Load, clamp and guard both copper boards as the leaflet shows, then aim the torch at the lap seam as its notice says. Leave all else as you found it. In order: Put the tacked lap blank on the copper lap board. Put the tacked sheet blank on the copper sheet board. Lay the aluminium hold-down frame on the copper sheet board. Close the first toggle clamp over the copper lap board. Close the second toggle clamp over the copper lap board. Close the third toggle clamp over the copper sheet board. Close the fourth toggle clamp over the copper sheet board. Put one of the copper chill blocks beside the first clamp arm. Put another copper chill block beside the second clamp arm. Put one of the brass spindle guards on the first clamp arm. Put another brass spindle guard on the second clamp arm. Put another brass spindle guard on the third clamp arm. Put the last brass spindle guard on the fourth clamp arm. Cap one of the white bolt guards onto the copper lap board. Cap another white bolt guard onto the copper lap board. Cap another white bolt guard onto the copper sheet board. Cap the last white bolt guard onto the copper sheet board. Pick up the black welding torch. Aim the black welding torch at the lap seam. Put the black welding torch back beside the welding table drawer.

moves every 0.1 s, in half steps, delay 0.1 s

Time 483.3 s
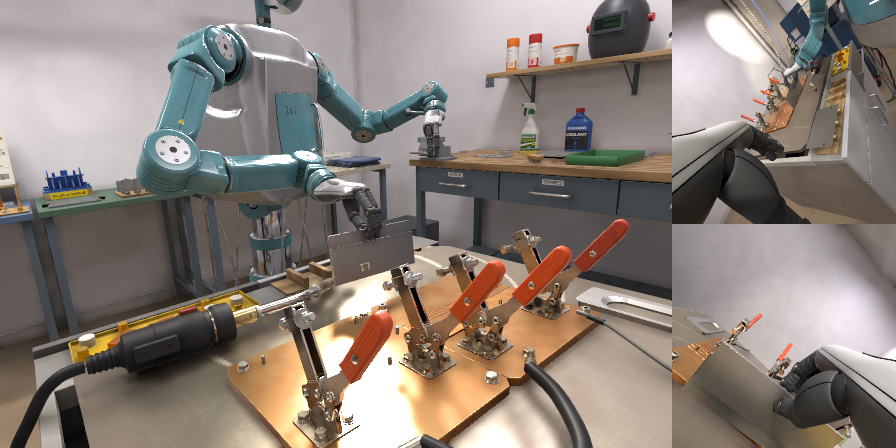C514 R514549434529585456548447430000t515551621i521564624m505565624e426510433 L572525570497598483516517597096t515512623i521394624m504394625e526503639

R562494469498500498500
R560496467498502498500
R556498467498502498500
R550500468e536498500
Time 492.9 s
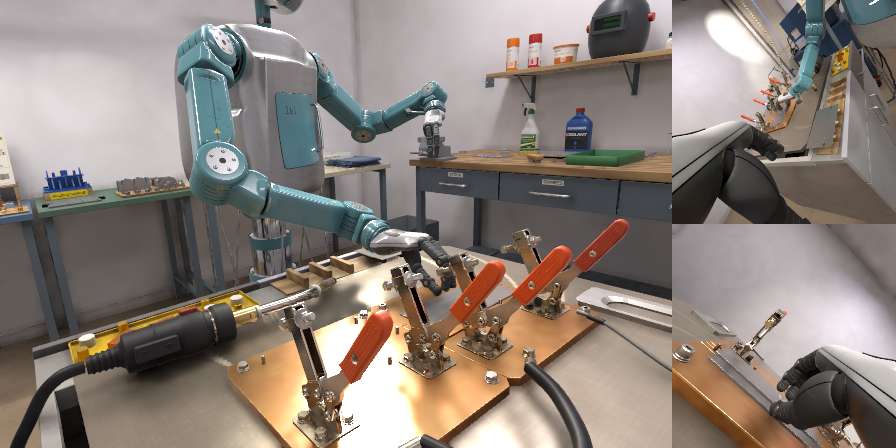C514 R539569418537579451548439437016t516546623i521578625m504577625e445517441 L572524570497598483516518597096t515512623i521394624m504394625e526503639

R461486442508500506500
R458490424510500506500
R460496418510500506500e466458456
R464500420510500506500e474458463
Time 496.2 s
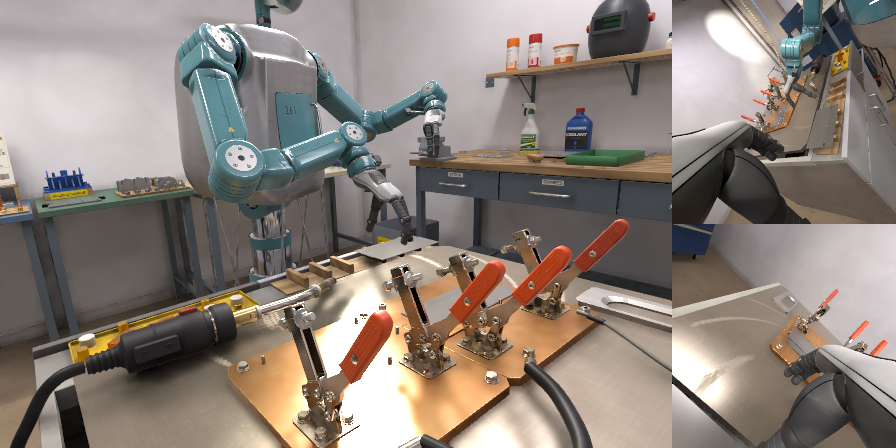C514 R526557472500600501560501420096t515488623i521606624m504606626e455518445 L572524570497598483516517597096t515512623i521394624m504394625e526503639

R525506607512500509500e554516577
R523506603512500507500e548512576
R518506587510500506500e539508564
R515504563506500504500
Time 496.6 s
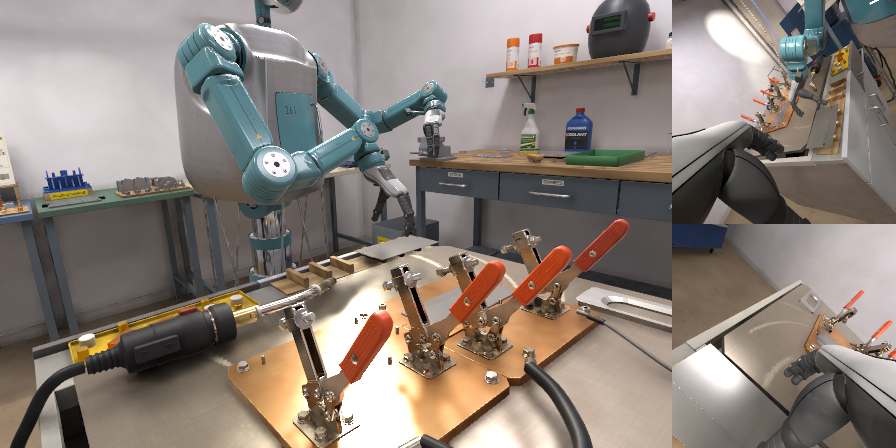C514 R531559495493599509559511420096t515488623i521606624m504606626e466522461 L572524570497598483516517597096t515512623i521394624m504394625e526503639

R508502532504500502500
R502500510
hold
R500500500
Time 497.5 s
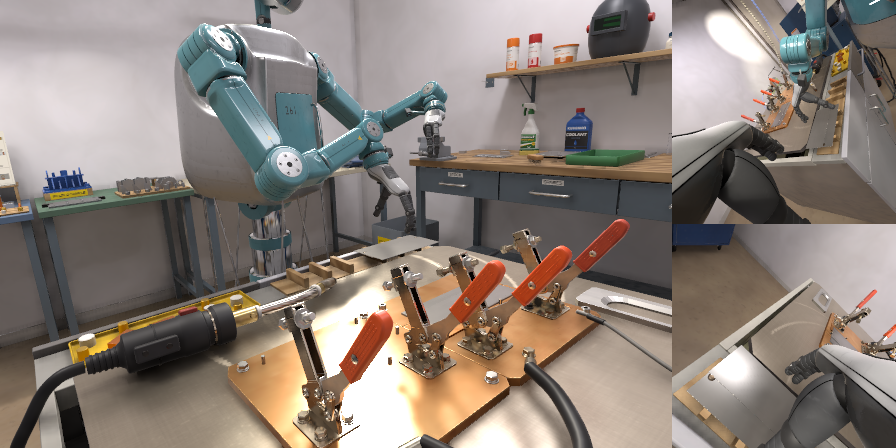C514 R533559504491599512559515421096t515484621i521612622m504609624e470522468 L572524570497598483516518597096t515512623i521394624m504394625e526503639

Rt502486489m500513490
Rt501493493i500506493m500510492
Rt498497497m500505496
hold
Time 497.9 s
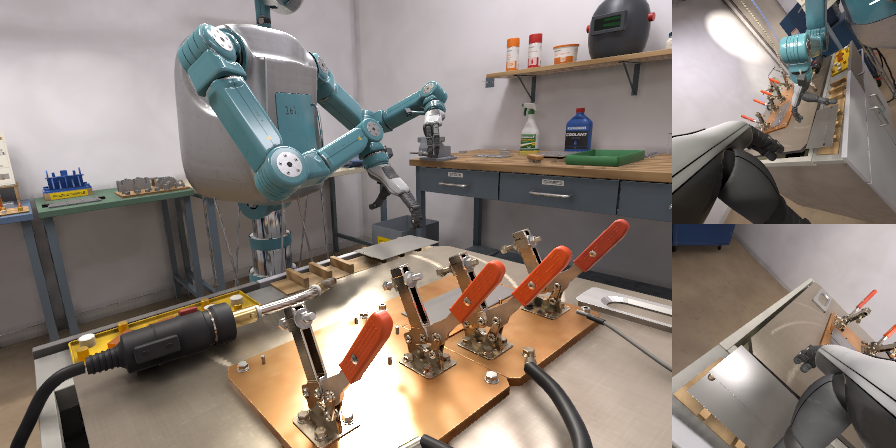C514 R533559504491599512559515421096t516464608i522628609m504627611e470522468 L572524570497598483516518597096t515512623i521394624m504394625e526503639

R500504500t499502502i500497503m500497503
R504524498t501504504i500496504m500495504
R508544498500502500500t501504504i500495504m500495504
R506550498500504500500t500504504i500495504m500496504
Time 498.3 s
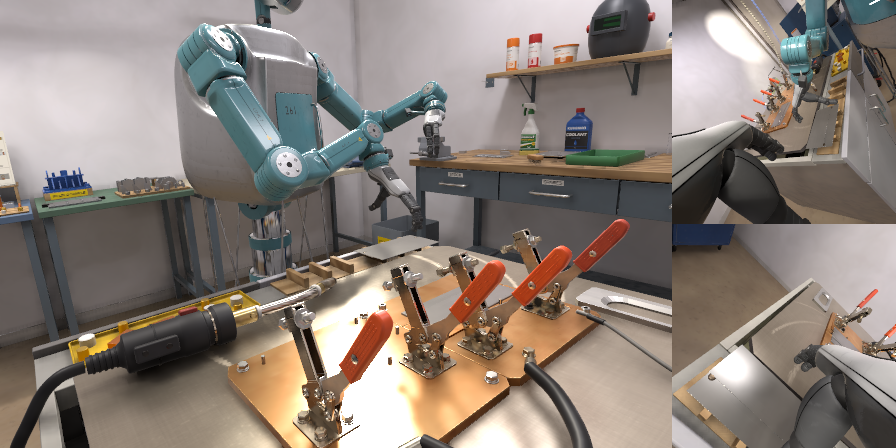C514 R533561503491599512559515421096t515466609i521627610m504627611e470522468 L572524570497598483516518597096t515512623i521394624m504394625e526503639

R504546500t500504503
R502538500t500501500i500499500m500499500
R500528500t500504501i500497501m500498500
R494516506t500501501i500501500m500499500
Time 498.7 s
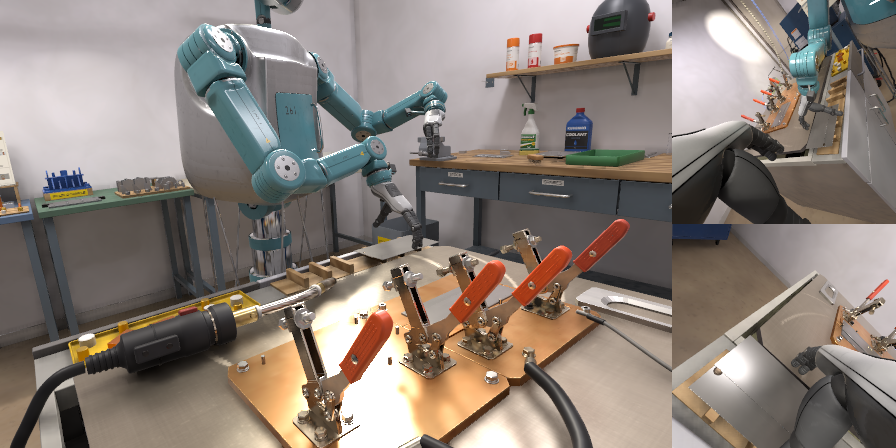C514 R534571503491599512558515420096t515470613i521622613m504623615e468524470 L572524570497598483516518597096t515512623i521394624m504394625e526503639

R489506514t500502501i500498501m500498501
R487506517t500505503i500495503m500496502
R489508515m500495502
R489508515t501500500i500499501m500499501
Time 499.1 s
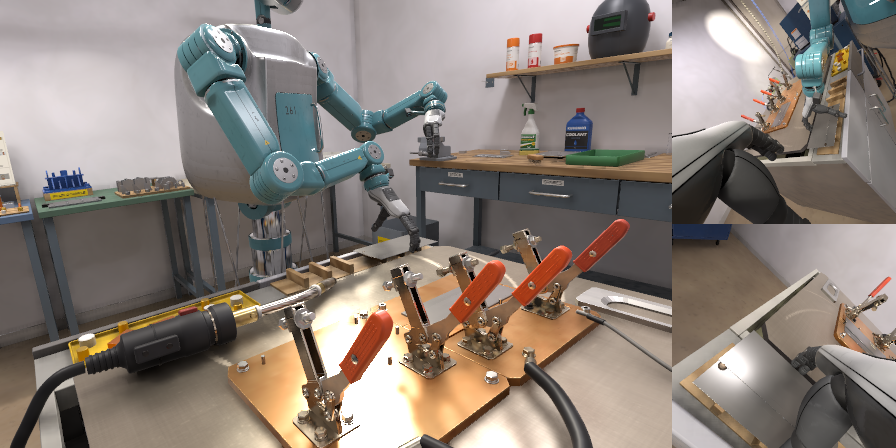C514 R533573505492599512558514420096t515472614i521621614m504622615e467525472 L572524570497598483516518597096t515512623i521394624m504394625e526503639

R489508515t501500500i500499501m500499501
R489508514t500496498i500504498m500503499
R491508512i500504498
R496506508i500504498
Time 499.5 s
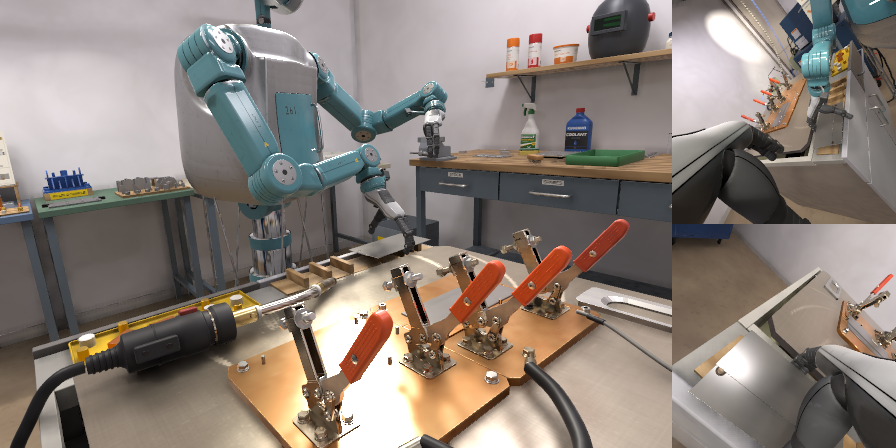C514 R530575509491599512558515420096t516474615i521620615m504620616e466526473 L572524570497598483516518597096t515512623i521394624m504394625e526503639

hold
hold
Ri499499500
R498500500500498500500
R494500498500492500500i500498500e499496484
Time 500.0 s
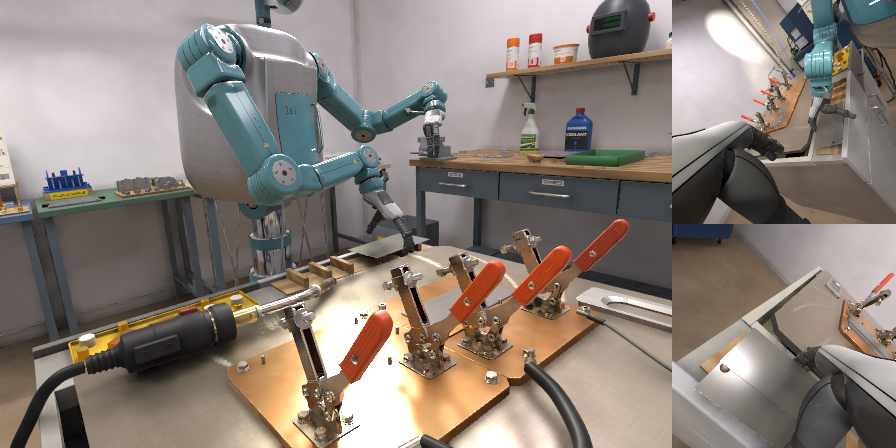C514 R530576510491599512558515420096t515472614i521624613m504623615e465526474 L572524570497598483516518597096t515512623i521394624m504394625e526503639

R492500496500488500500i500498501
R494498496500490500500
hold
R500500500
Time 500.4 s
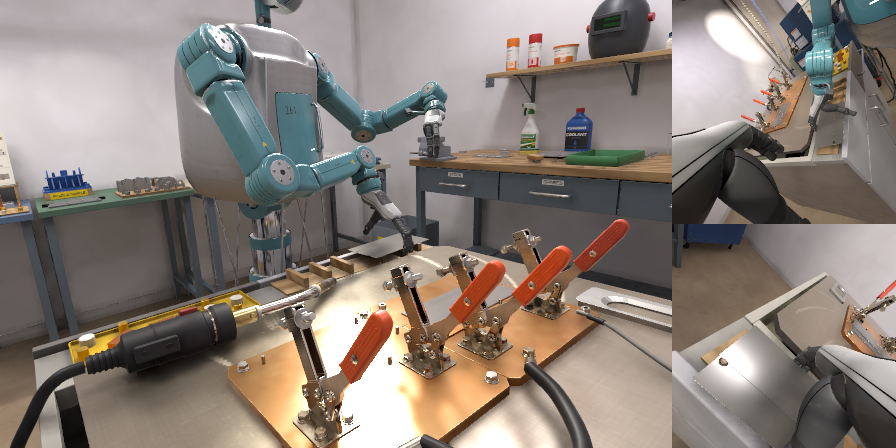C514 R529576509491599511563515424096t515472614i521623613m504623615e465526471 L572524570497598483516518597096t515512623i521394624m504394625e526503639

hold
R500500500t502499501
Rt503506505
Rt504512507i500499501
Rt504511506
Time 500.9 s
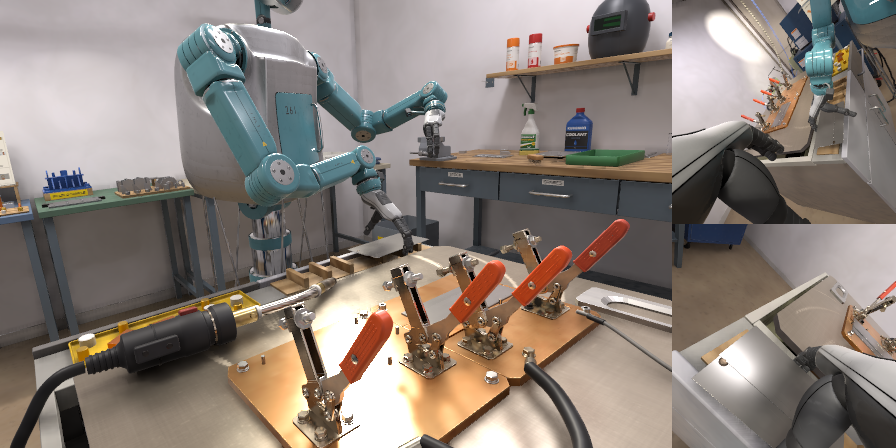C514 R529576509491599511563515424096t518474617i521622613m504623615e465526471 L572524570497598483516518597096t515512623i521394624m504394625e526503639

Rt501517507
Rt497520506
Rt494523505
Rt497523503
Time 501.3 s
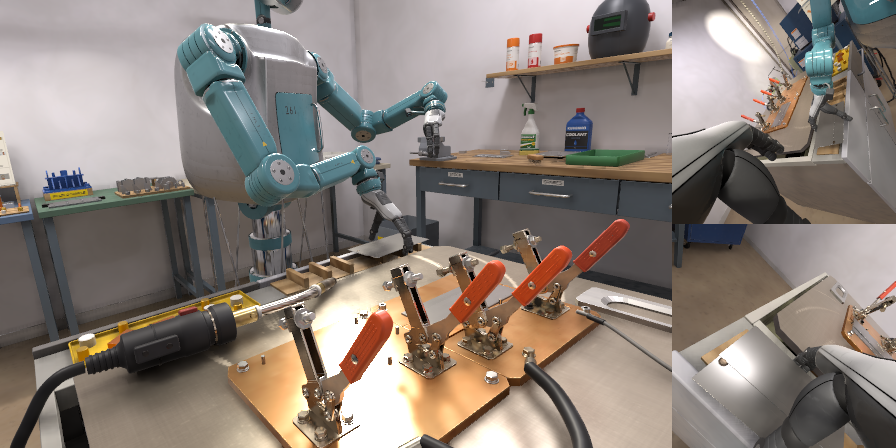C514 R529576509491599511563515424096t518496625i521622614m504623615e465526471 L572524570497598483516518597096t515512623i521394624m504394625e526503639

Rt500523501
Rt502522500
Rt504520500
Rt504517500i500495503
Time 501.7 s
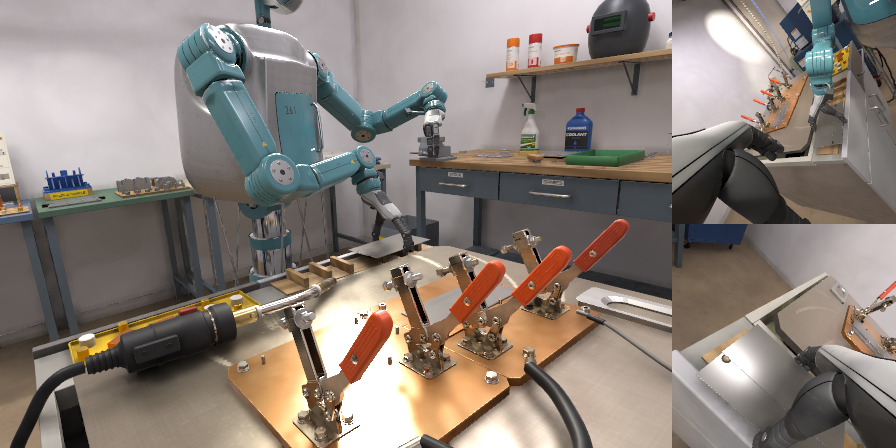C514 R528576509490599511563515424096t516512627i521625612m504623615e465526471 L572524570497598483516518597096t515512623i521394624m504394625e526503639

Rt504515500i500493504m500497501
Rt501514499
Rt499514499
R502500500t497514499m501497501
hold
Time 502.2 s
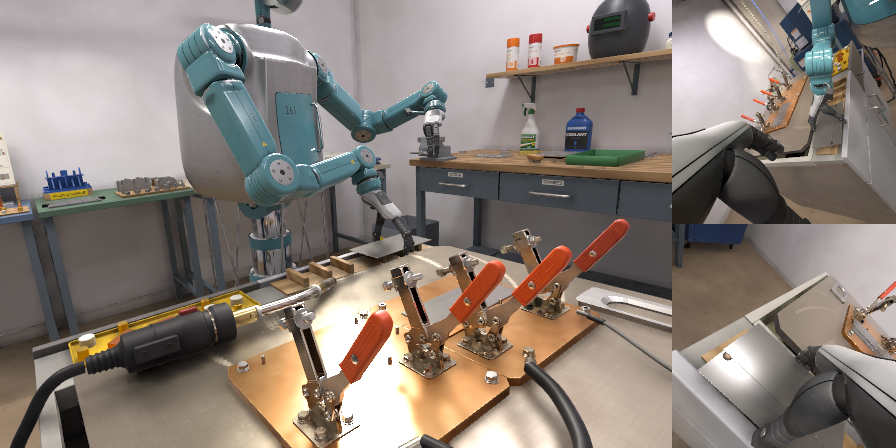C514 R528576509490599512563515424096t518514627i521627611m504625614e465526471 L572524570497598483516518597096t515512623i521394624m504394625e526503639

R502500498
hold
hold
hold
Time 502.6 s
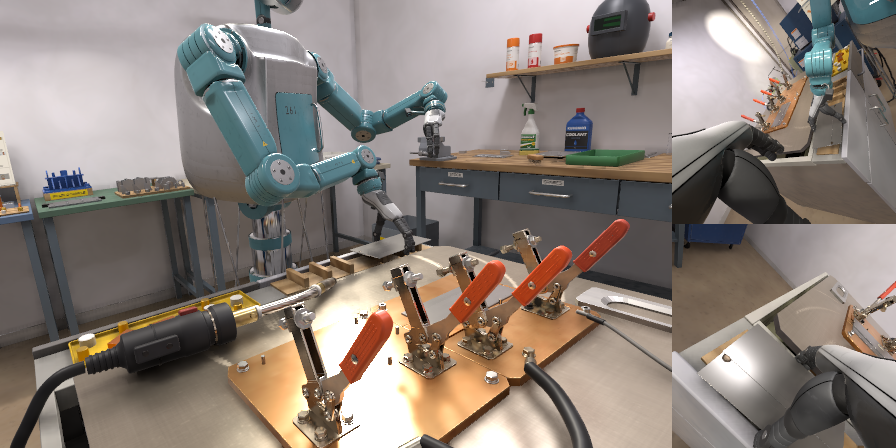C514 R529576509490599512563515424096t516514627i522627611m505625614e465525471 L572524570497598483516518597096t515512623i521394624m504394625e526503639

R500488500
R500476500
R500470500
R500470500
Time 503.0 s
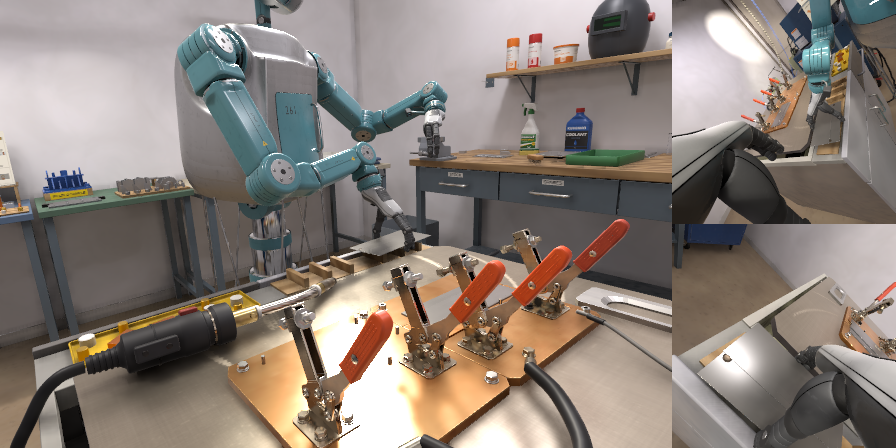C514 R529572509490599511563515424096t515514627i522627611m505625614e465525471 L572524570497598483516518597096t515512623i521394624m504394625e526503639

R500480500
hold
R500498502
hold
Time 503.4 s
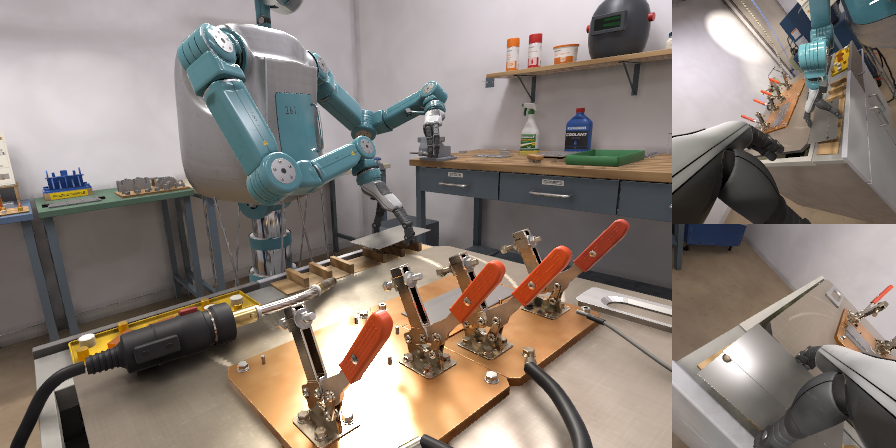C514 R529569508490599511563515424096t515514627i522627611m505625614e466525470 L572524570497598483516518597096t515512623i521394624m504394625e526503639

hold
hold
R505490472
R513478445
R518470421500502500500
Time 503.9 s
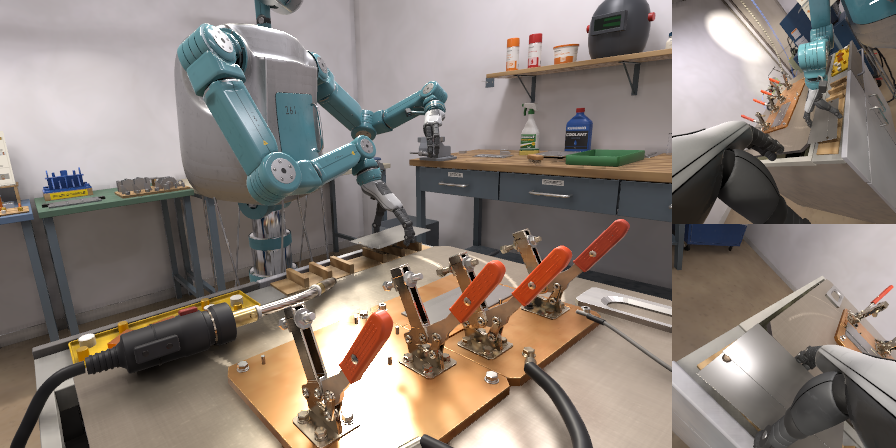C514 R529569507490599511563515424096t515514627i522627611m505625614e466525469 L572524570497598483516518597096t515512623i521394624m504394625e526503639

R518468413e497478440
R513470406e491476435
R505470404498502500500e481478435
R485476401e463480434
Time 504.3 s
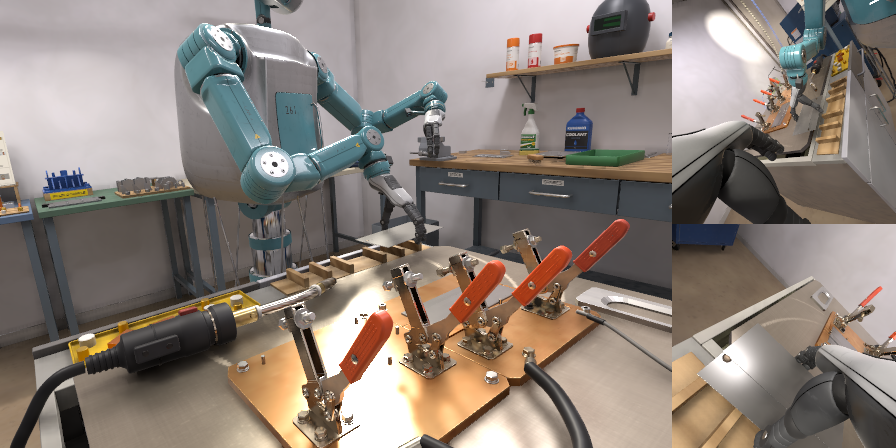C514 R533563489490599512562515423096t515514627i522627611m505625614e464521457 L572524570497598483516518597096t515512623i521394624m504394625e526503639

R465484400e445480429
R449490403500502500500e429478430
R440494407e421472434
R436496409e417464438
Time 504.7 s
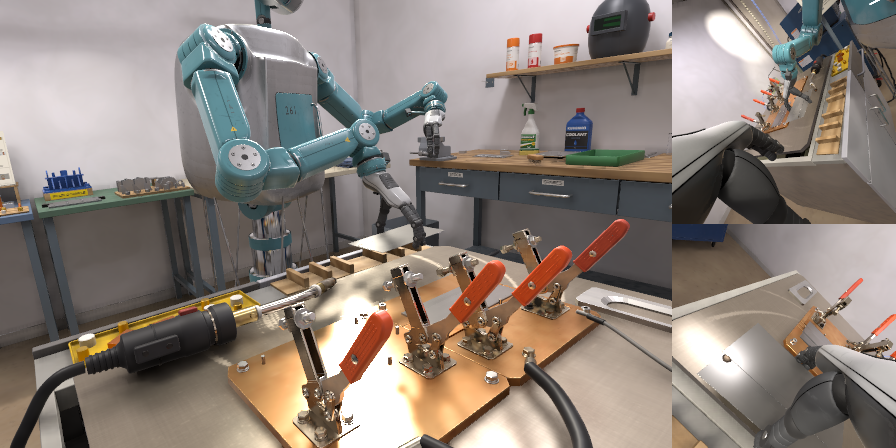C514 R526559467491599512562515423096t515514627i522627611m505625614e453516442 L572524570497598483516518597096t515512623i521394624m504394625e526503639

R434496409498502500500e415458440
R434496409e417450444
R436496409500502500500e418440450
R436494411e420430454
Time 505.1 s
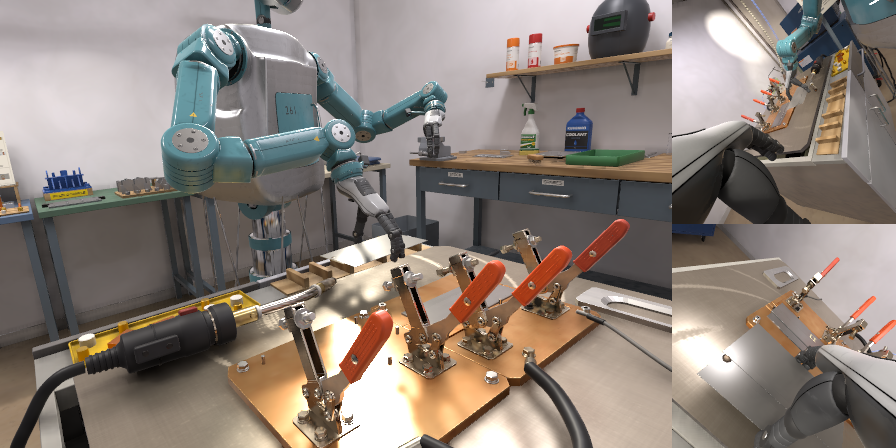C514 R514558450491599511561514422096t515514627i522627611m505625614e435507429 L572525570497598483516518597096t515512623i521394624m504394625e526504639

R436494409e426422460
R436496407500502502500e434416465
R441498405e445412471
R449500405500502500500
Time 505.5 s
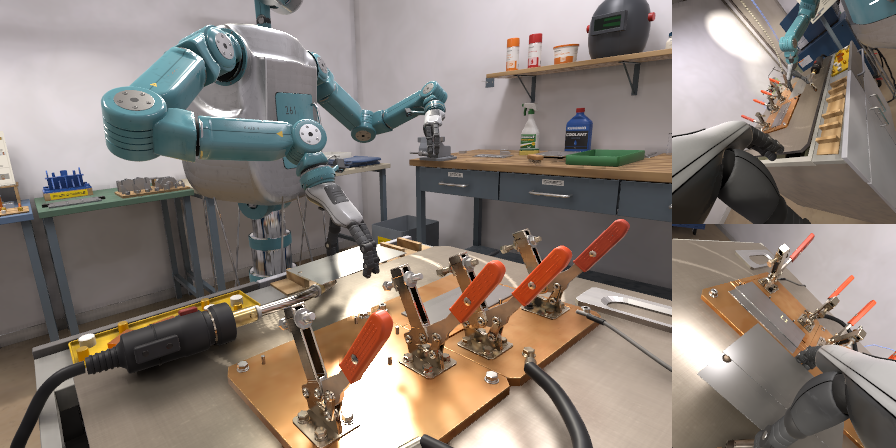C514 R498558428491599512560515422096t515514627i522627611m505625614e419491420 L572524570497598483516518597096t515512623i521394624m504394625e526503640

R459502406
R467504404498502500500
R475506405
R482510409
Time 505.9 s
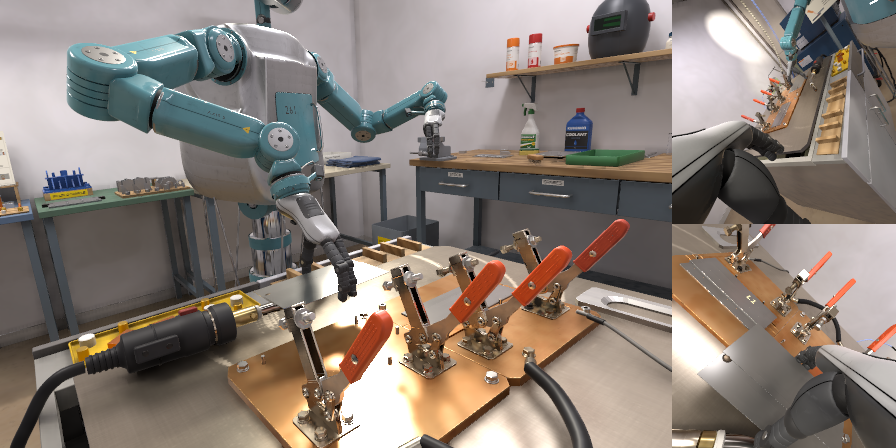C514 R489559408491599512559515421096t515514627i522627611m505625614e412476417 L572524570497598483516518597096t515512623i521394624m504394625e526503639

R492514416500502500500
R507520428
R523526441
R528526453
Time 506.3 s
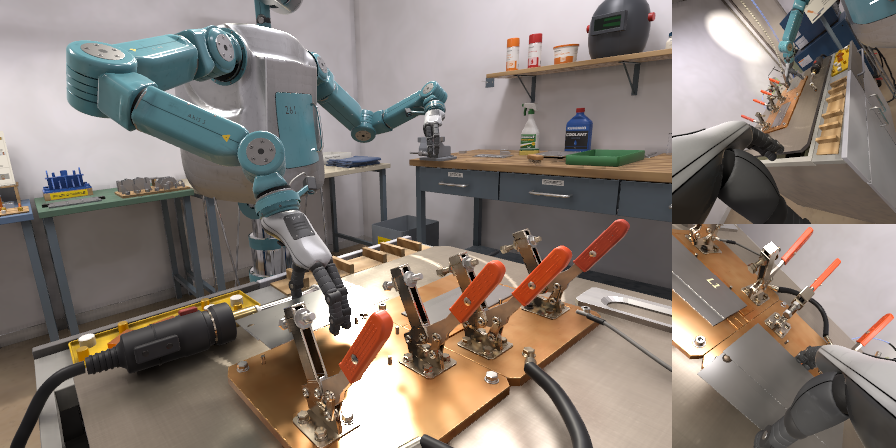C514 R487561391491599513558516420096t515514627i522627611m505625614e413477417 L572524570497598483516518597096t515512623i521394624m504394625e526503639

R526522463
R515512479
hold
R500498500498502498500
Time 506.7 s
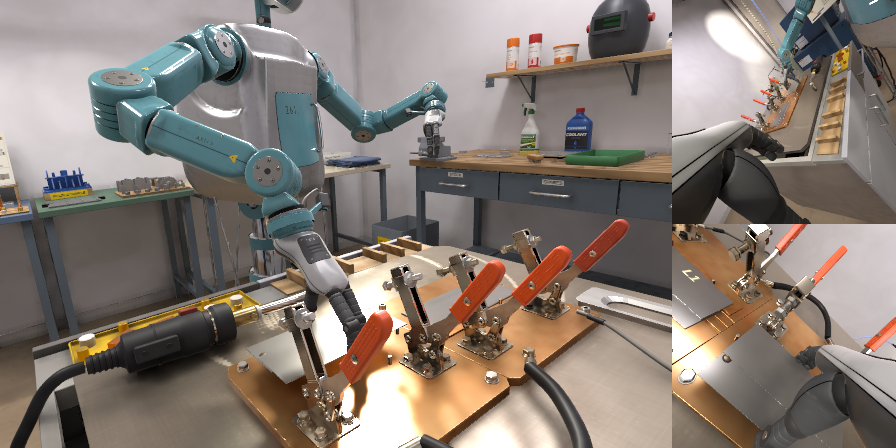C514 R492567382491599513558516420096t515514627i522627611m505625614e419486418 L572524570497598483516517597096t515512623i521394624m504394625e526503639

hold
R500498500498500500500
hold
hold
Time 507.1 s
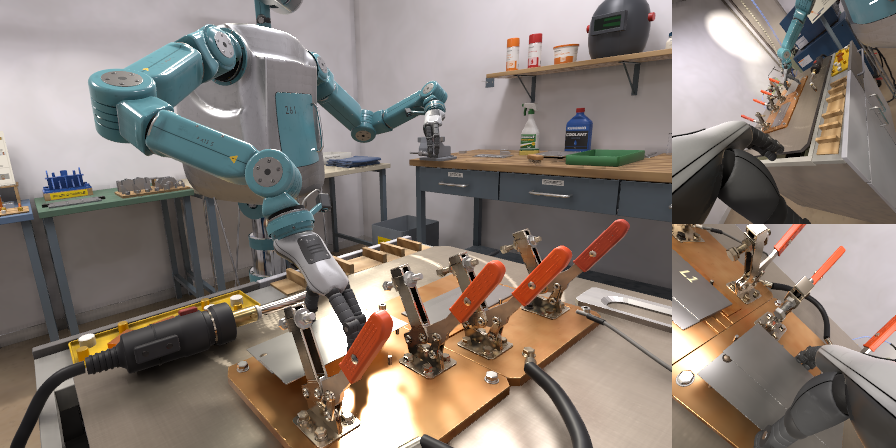C514 R492567382491599512558515420096t515514627i522627611m505625614e419486418 L572524570497598483516517597096t515512623i521394624m504394625e526503639

hold
hold
hold
hold
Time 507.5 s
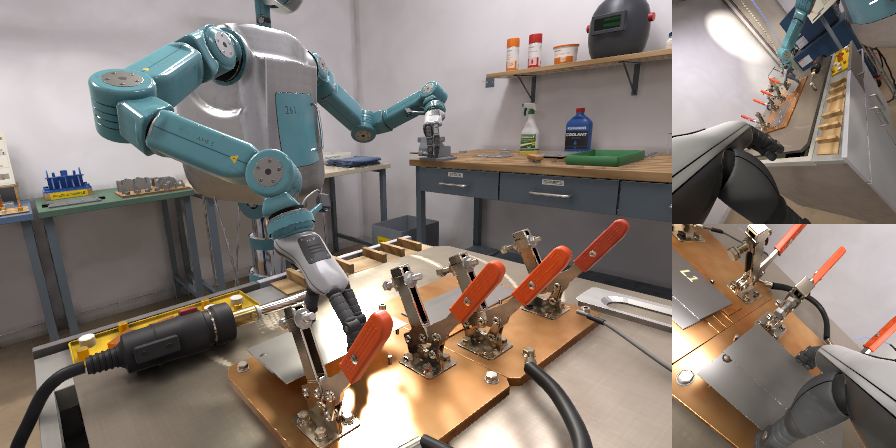C514 R492567382491599512558515420096t515514627i522627611m505625614e419486418 L572524570497598483516518597096t515512623i521394624m504394625e526503639

hold
R504506494500498502500
R509514488
R509512488500500502500
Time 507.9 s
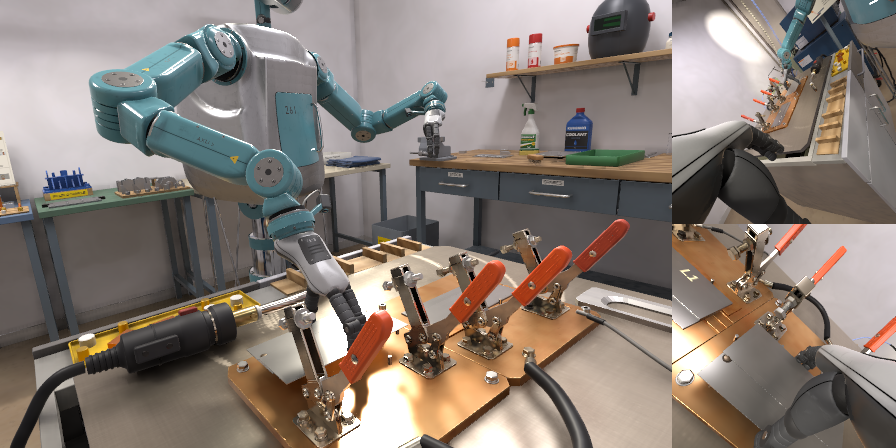C514 R492567381490599512558515420096t515514627i522627611m505625614e420487418 L572524570497598483516518597096t515512623i521394624m504394625e526503639

R506508490
R504504494496500498500
R502504498494498496500
R500502498
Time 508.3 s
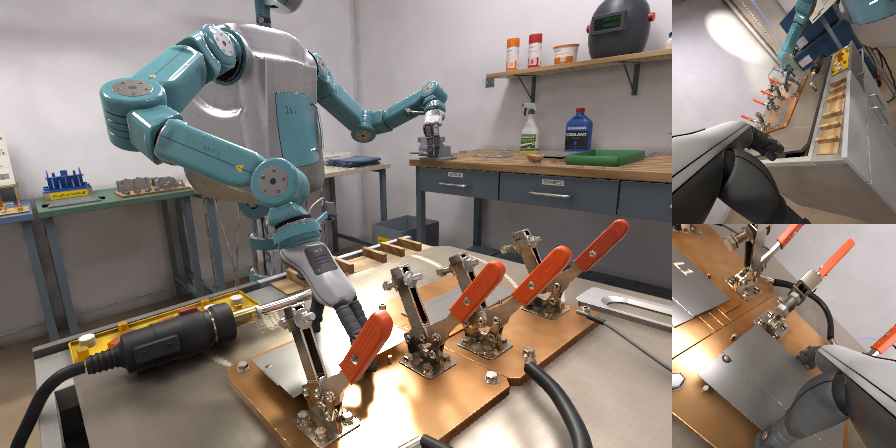C514 R494570379490599512558516420096t515514627i522627611m505625614e422490419 L572524570497598483516517597096t515512623i521394624m504394625e526503639

hold
hold
hold
R500500500t501507500i500496502m500498501
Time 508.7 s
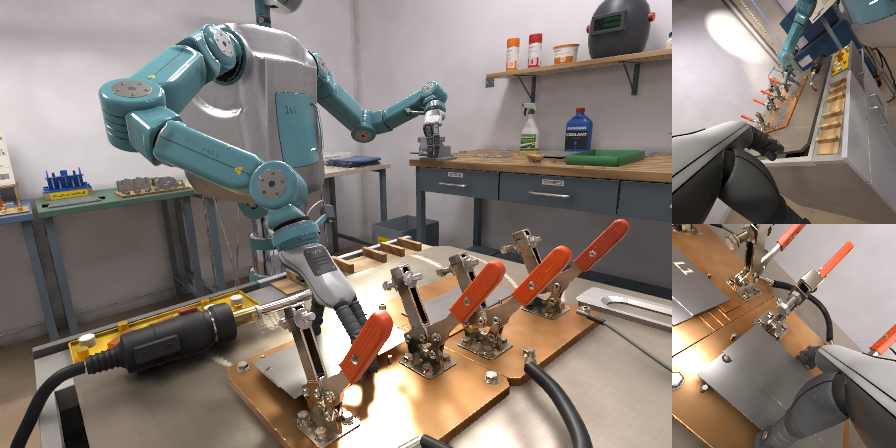C514 R494570379491599510559513421096t515514627i522627611m505625614e422490419 L572524570497598483516518597096t515512623i521394624m504394625e526503639

Rt500501500i500500501m500500501
Rt500499500i500501499m500501499
Rt500499499i500501498m500502498
Rt500497499i500502497m500502497
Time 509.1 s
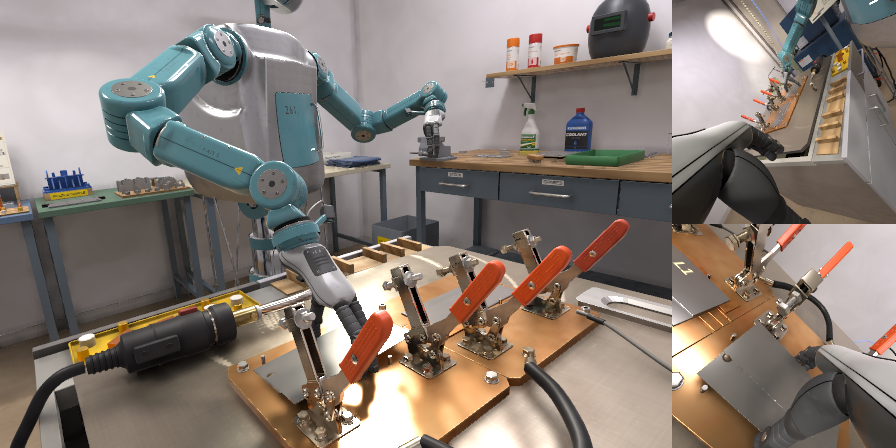C514 R494570379491599510559513420096t515513627i522628611m505626614e422490419 L572524570497598483516518597096t515512623i521394624m504394625e526503639

Rt500487498i500504496m500505496
Rt501469491m500504496
Rt501463486i499501498
Rt499470487i499499500
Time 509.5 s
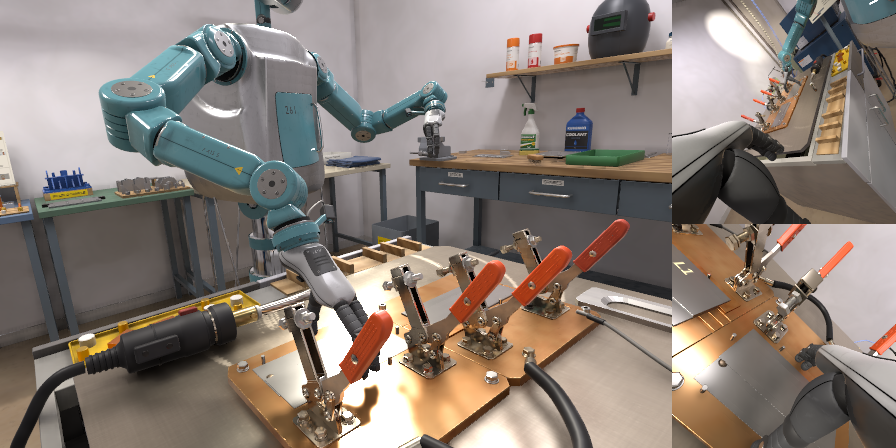C514 R494570379491599510559513421096t515505626i522630607m505629610e422490419 L572524570497598483516518597096t515512623i521394624m504394625e526503639

Rt497482489m499500500
Rt499491493i500499502m499499501
Rt500495496i500499501
Rt501497498
Rt500498498
hold
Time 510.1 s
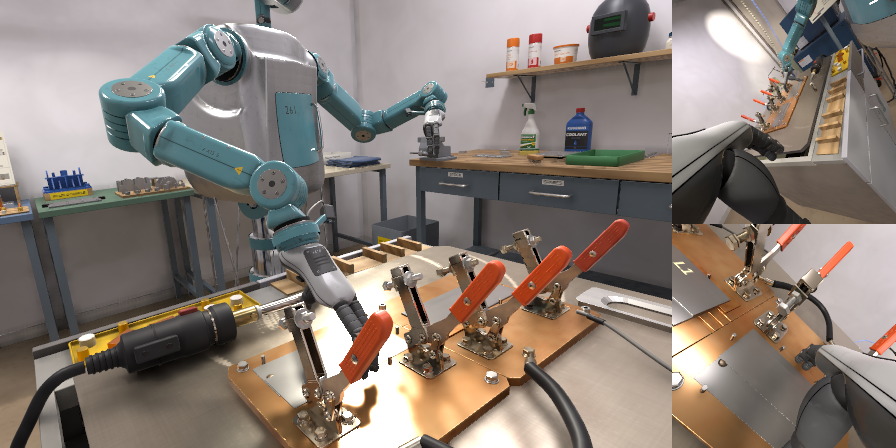C514 R494570379491599510559513421096t515464607i521629608m504630609e422490419 L572524570497598483516518597096t515512623i521394624m504394625e526503639

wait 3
R498476504498500498500
R491450512496500496500
R474442537496500496500
R463446564496500494500
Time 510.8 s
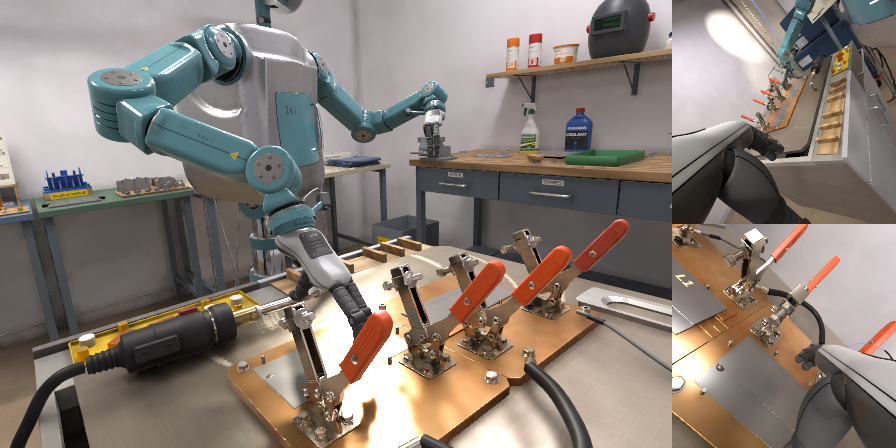C514 R493563381493599508559510420096t515464607i521629608m504630609e419486418 L572524570497598483516518597096t515512623i521394624m504394625e526503639

R460448582
R470448589500498498500
R496450590
R524454589502496502500
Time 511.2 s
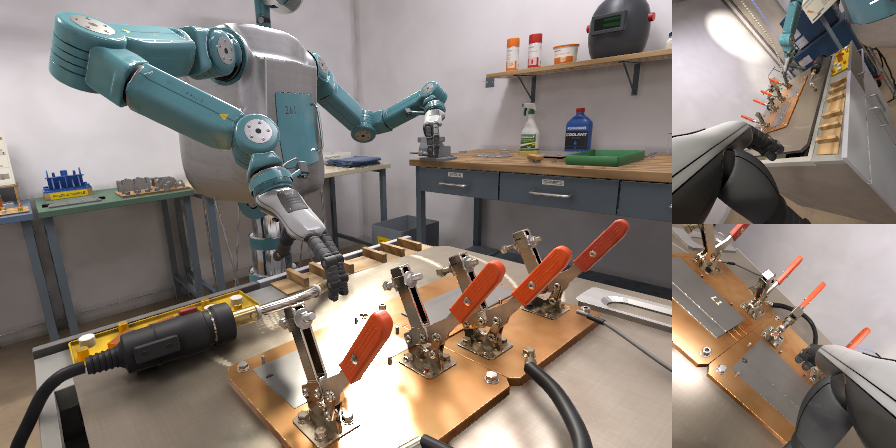C514 R486552398496600505560506421096t515464607i521629608m504630609e410467416 L572524570497598483516518597096t515512623i521394624m504394625e526503639

R550458581502494502500
R567462573502494502500
R575466572502494500500e546592508
R577466572502494500500e564588511
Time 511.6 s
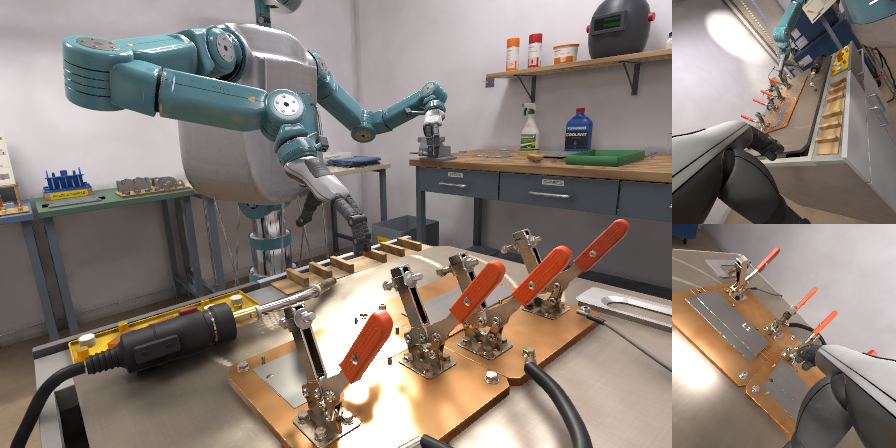C514 R495544413495600506563507422096t515464607i521629608m504630609e412474416 L572524570497598483516517597096t515512623i521394624m504394625e526503639

R579466570502492502500
R581468566502492502500
R587472558500494500500
R592474550500494500500
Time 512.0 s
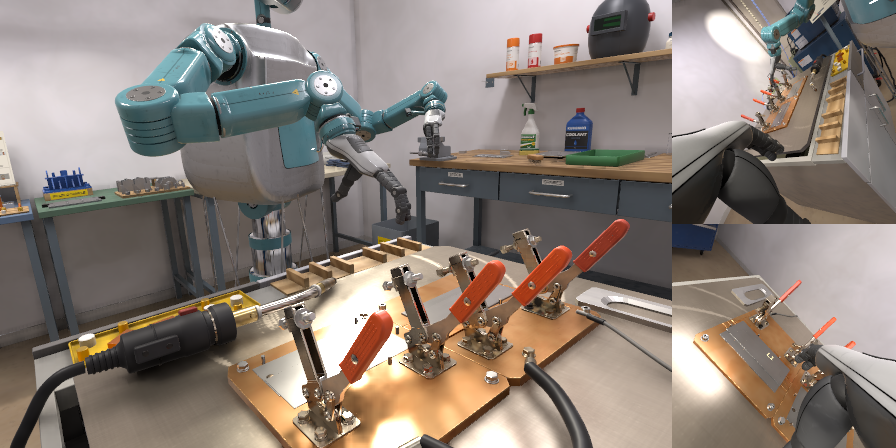C514 R512537428494600507566509426096t515464607i521629608m504630609e428492420 L572524570497598483516517597096t515512623i521394624m504394625e526503639

R598478541500494500500
R603480531500494500500
R605484525500494500500
R605486521500494500500
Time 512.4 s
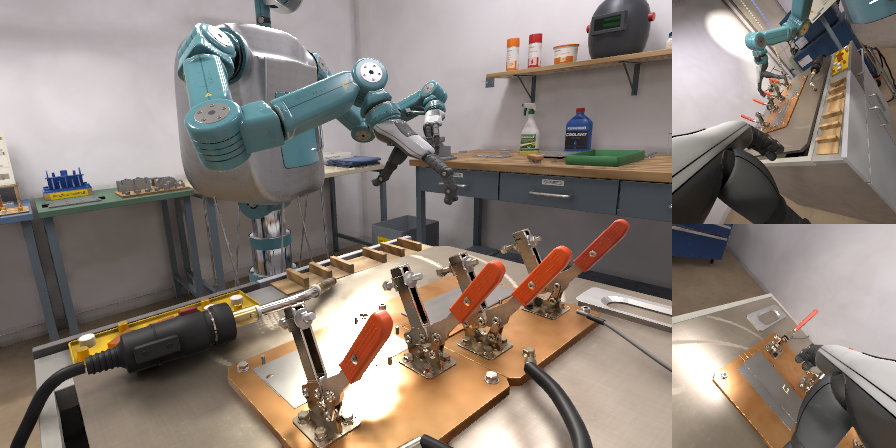C514 R536531438493600507570510429096t515464607i521629608m504630609e452500426 L572524570497598483516517597096t515512623i521394624m504394625e526503639

R605486521500494500500
R605486521500494498500e590476538
R603486519500494498500
R599486517500494498500
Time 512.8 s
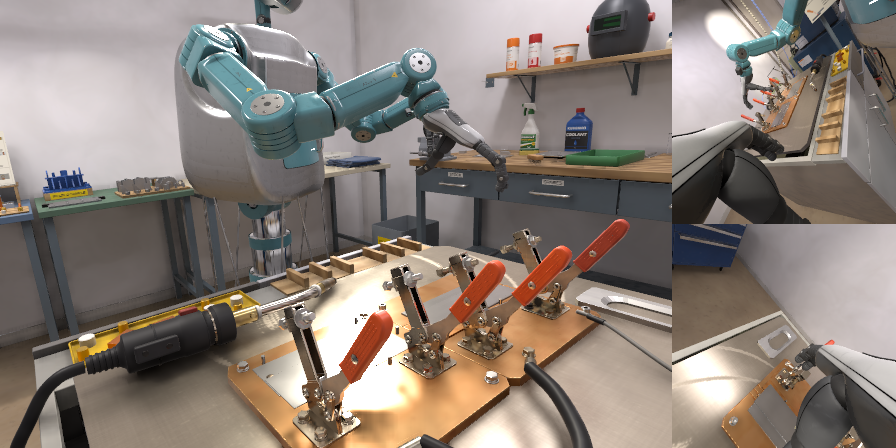C514 R558528442492599507573511432096t515464607i521629608m504630609e473497435 L572525570497598483516517597096t515512623i521394624m504394625e526503639

R581488516500496498500
R558492511500498498500
R528498503
R508502498
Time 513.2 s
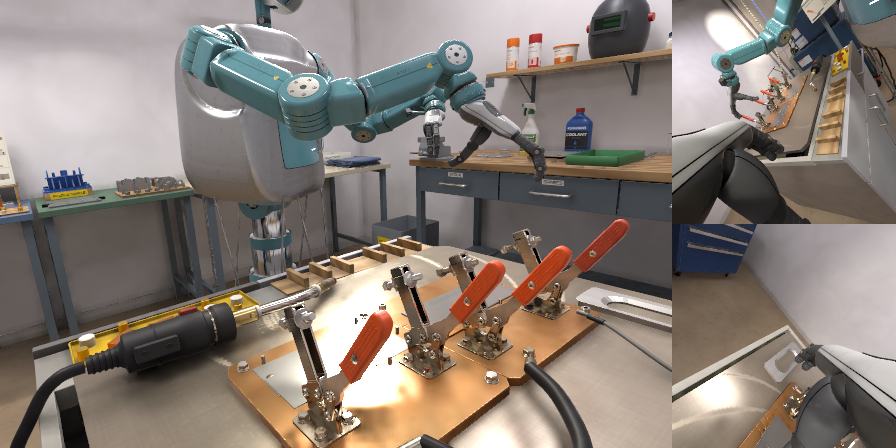C514 R574526446491599507575511435096t515464607i521629608m504630609e488490445 L572524570497598483516517597096t515512623i521394624m504394625e526503639

R500502498
hold
hold
R500508498e500514502 L500508500e500506502
R500522498e502534508 L500522500e502518504
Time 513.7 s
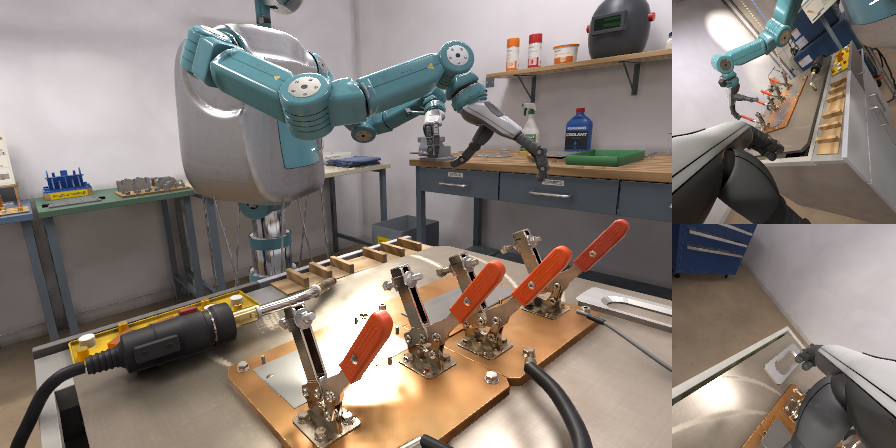C514 R574526446492599507575510435096t515464607i521629608m504630609e488490445 L572524570497598483516518597096t515512623i521394624m504394625e526503639

R502538500e504554510 L500536500e504530506
R502550502e504564510 L502548500e504538506
R500556500e504566508 L500554500e502542504
R500548498e504560506 L500548500e502540504
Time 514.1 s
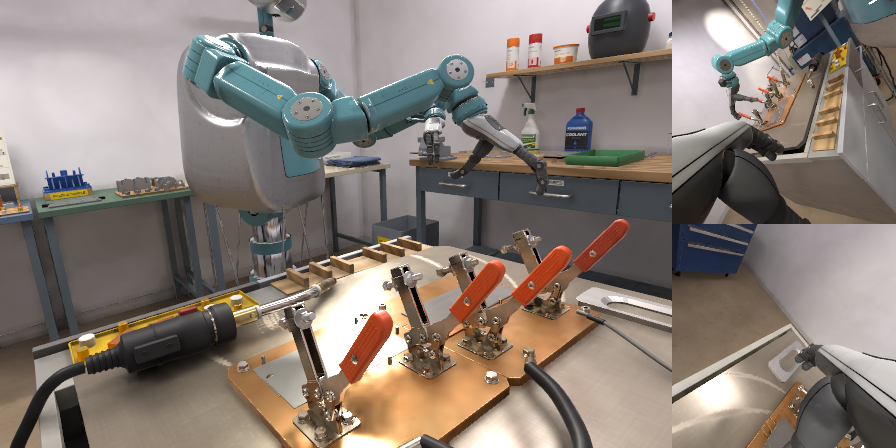C514 R574534446492599507575511435096t515464607i521629608m504630609e489500447 L572532570497598483516517597096t515512623i521394624m504394625e526509640

R500540500e506554504 L500540500500500500500e504538504
R500540502e506554502 L500538500e504536504
R500542500e506554502 L500540500e504538504
R500540500500500502500e506554502 L500540500e504538504
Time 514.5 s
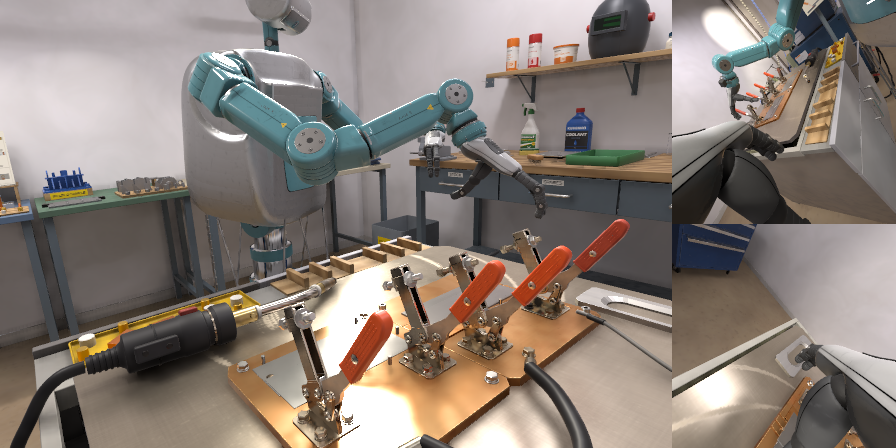C514 R574544445492599507575510435096t515464607i521629608m504630609e490513448 L572542570497598483516517597096t515512623i521394624m504394625e526518641

R500540500e506554502 L500542500e504538506
R500542500e506556502 L500542500e504538506
R500542500e506558504 L500540500e504538506
R500538500e506558504 L500538500e506536506
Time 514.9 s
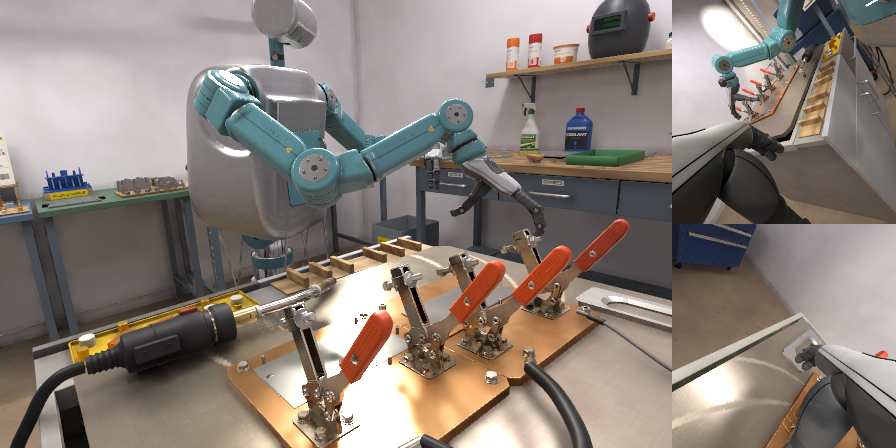C514 R574553445491599507575511435096t515464607i521629608m504630609e491525448 L572551570497598483516517597096t515512623i521394624m504394625e527526643

R500530500e508556504 L500532500e506534508
R500520500500500498500e510548506 L500522500e508526508
R500506502e506528508 L500508500
Re502508506
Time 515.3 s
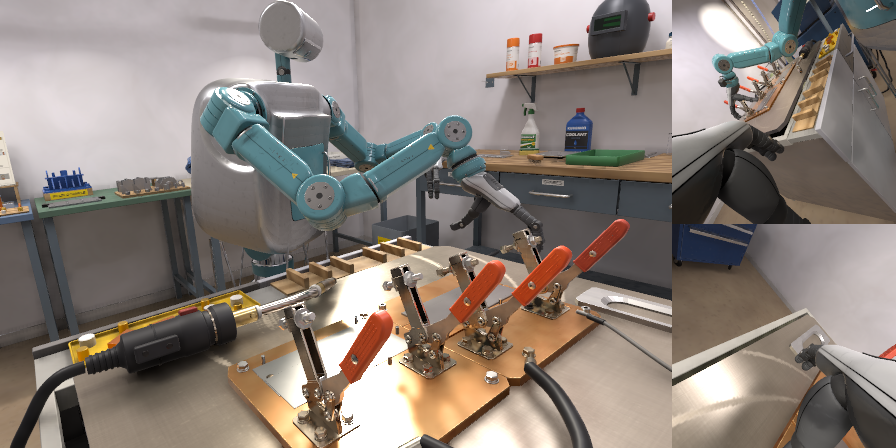C514 R574559445492599507575511435096t515464607i521629608m504630609e492537449 L572558570497598483516517597096t515512623i521394624m504394625e528533644

hold
hold
hold
R517512477498500500500e503486486
